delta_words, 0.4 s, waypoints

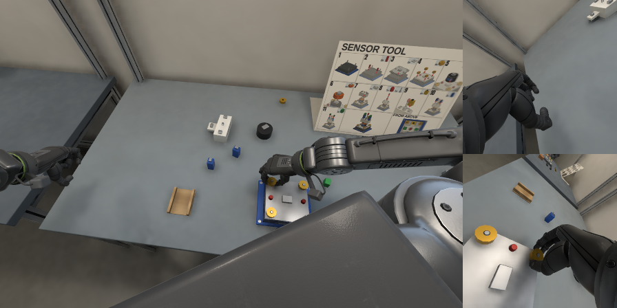R 121 523 241, 0 100 -1, -92 0 39, 19, tips 13 24 104, 20 55 106, 5 55 105, -8 36 47, -18 36 43. L -407 451 236, 0 100 0, -1 0 -100, 20, tips 14 -17 90, 14 -62 92, 5 -36 62, -9 -34 55, -18 -32 50. Base. Head -23 57. Camera 583, 0 84 54, 100 0 0

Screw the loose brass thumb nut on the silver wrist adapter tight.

R down 1 away 1 tipaway 0 open 49t499470500i498532499m499528501r497530556l500507542 L right 0 tipaway 0 open 1t500501501i501500500m500500500r500500500l501500499 B500500500
